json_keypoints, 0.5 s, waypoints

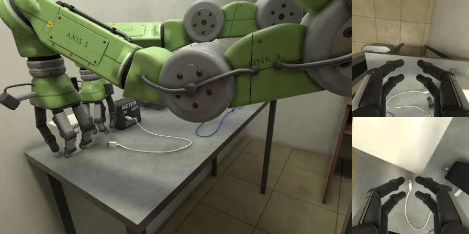R 574 125 67, -1 -1 -100, 41 -91 1, 21, tips 18 -19 146, 18 18 147, -18 18 146, -18 -18 146. L 460 292 120, 1 -1 -100, 100 5 1, 27, tips 18 21 147, 18 -21 147, -18 -21 146, -18 22 147. Base. Camera 26 495 343, 55 -74 -38, -82 -57 -5
{"right": {"points": [575.6, 126.6, 186.7, 565.5, 143.8, 66.6, 582.5, 106.4, 66.9], "thumb": [18.4, -18.9, 146.1], "index": [18.4, 18.2, 146.7], "middle": [-18.4, 18.0, 146.1], "ring": [-18.4, -18.5, 146.4]}, "left": {"points": [459.6, 293.0, 240.0, 483.8, 293.2, 120.2, 437.2, 290.8, 119.8], "thumb": [18.4, 21.4, 146.7], "index": [18.4, -21.3, 146.5], "middle": [-18.4, -21.2, 146.2], "ring": [-18.4, 21.7, 146.8]}, "base": [0.0, 0.0, 0.000]}

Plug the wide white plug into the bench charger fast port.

{"right": {"points": [576.1, 129.7, 182.7, 566.9, 148.2, 62.8, 584.3, 111.0, 62.7], "index": [18.4, 17.8, 146.7], "ring": [-18.4, -18.1, 146.4]}, "left": {"points": [457.7, 299.5, 240.4, 481.8, 299.4, 120.5, 435.1, 299.1, 120.2], "thumb": [18.4, 21.1, 146.4], "index": [18.4, -21.4, 146.5], "middle": [-18.4, -21.4, 146.2], "ring": [-18.4, 21.6, 146.8]}, "base": [0.2, 0.0, 0.000]}
